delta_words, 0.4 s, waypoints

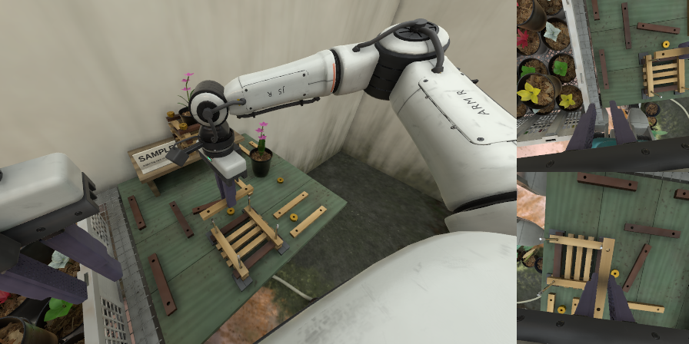R -81 373 292, 0 100 0, -63 0 77, 19. L -213 256 68, 0 100 -1, 77 1 63, 28. Base. Camera 1304, 0 68 73, 100 0 0

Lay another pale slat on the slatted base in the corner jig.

R right 8 down 13 near 8 tipaway 0 close 19 L right 0 tipaway 0 B500500500
